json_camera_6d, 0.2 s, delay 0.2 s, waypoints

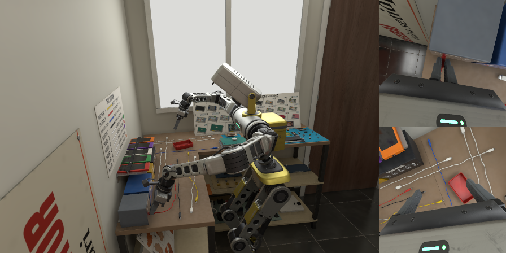R -92 -12 1610, -38 86 34, 7 -34 94, 110. L -165 371 1023, -42 87 28, -7 -34 94, 9. Base. Camera 740, -6 -94 -34
{"right": {"position": [-0.092, -0.012, 1.610], "rotation": [-0.923, -0.378, -0.069, 0.070, -0.342, 0.937], "gripper": 0.110}, "left": {"position": [-0.165, 0.371, 1.023], "rotation": [-0.906, -0.371, -0.204, -0.074, -0.336, 0.939], "gripper": 0.009}, "base": [0.000, 0.000, 0.000]}

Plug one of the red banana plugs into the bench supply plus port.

{"right": {"position": [-0.092, -0.013, 1.610], "rotation": [-0.927, -0.369, -0.070, 0.065, -0.343, 0.937], "gripper": 0.110}, "left": {"position": [-0.166, 0.370, 1.023], "rotation": [-0.897, -0.382, -0.220, -0.084, -0.343, 0.936], "gripper": 0.021}, "base": [0.000, 0.000, 0.000]}
